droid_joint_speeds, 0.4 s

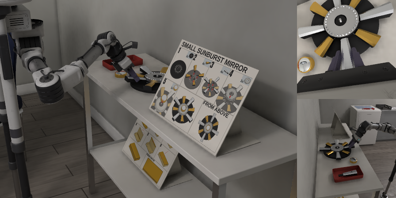R joints 97 79 -79 136 70 -78 -141, 650 -174 47, 56 -1 -83, -3 -100 -1, 32. Torso joints 514. Base. Camera -85 -1776 698, 41 82 -39, 89 -45 0

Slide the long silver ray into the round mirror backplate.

[0.11, -0.11, -0.09, 0.10, -0.21, 0.11, -0.01, 1.00, 0.000, 0.000, 0.000, 0.000]
